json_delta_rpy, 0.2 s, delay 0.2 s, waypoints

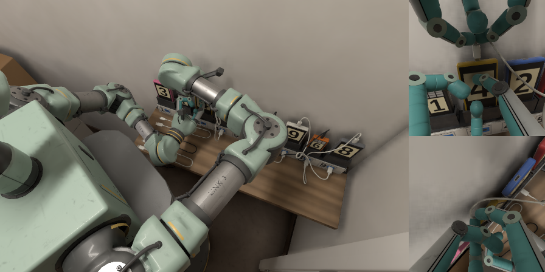R 510 148 1038, 51 20 -84, -74 -39 -55, 13, tips 0 28 102, 8 1 141, -7 0 140. L 488 143 973, 95 31 0, 28 -86 42, 10, tips 0 0 147, 16 -10 108, -17 -10 109. Base. Camera 169 -295 1705, 28 39 -88, 75 -66 -5

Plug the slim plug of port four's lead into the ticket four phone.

{"right": {"position": {"x": 1.4, "y": 0.7, "z": 4.5}, "rotation": {"roll": -0.1, "pitch": 0.1, "yaw": 0.0}, "grip": 0.00, "thumb": {"thumb_x": 0.0, "thumb_y": -1.0, "thumb_z": -2.3}, "index": {"index_x": -9.5, "index_y": 0.0, "index_z": -4.9}, "middle": {"middle_x": 9.5, "middle_y": 0.0, "middle_z": -4.9}}, "left": {"position": {"x": 2.1, "y": 1.3, "z": 0.3}, "rotation": {"roll": -0.8, "pitch": 0.0, "yaw": 0.3}, "grip": 0.09, "thumb": {"thumb_x": 0.0, "thumb_y": 4.6, "thumb_z": 2.5}, "index": {"index_x": -0.3, "index_y": 0.4, "index_z": 1.0}, "middle": {"middle_x": 0.1, "middle_y": 0.1, "middle_z": -0.2}}, "base": {"forward": -0.3, "left": -0.1, "turn_left": 0.0}}
